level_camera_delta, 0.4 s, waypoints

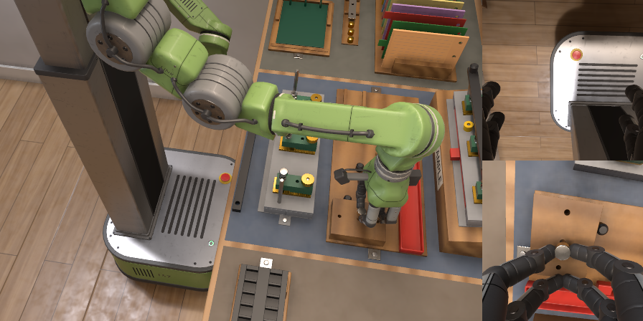R 243 808 430, 0 100 0, -1 0 100, 10, tips 18 -13 146, 18 14 146, -18 5 145, -18 -5 145. L -74 1090 954, 0 100 0, -16 0 -99, 126, tips 18 74 147, 18 -74 147, -18 -74 147, -18 74 147. Base. Camera 1692, -1 83 56, 100 1 0

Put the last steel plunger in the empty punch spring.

R490470530500512500490t500519491i500473485m500474484r500526484 L500501500500500500500 B500500500
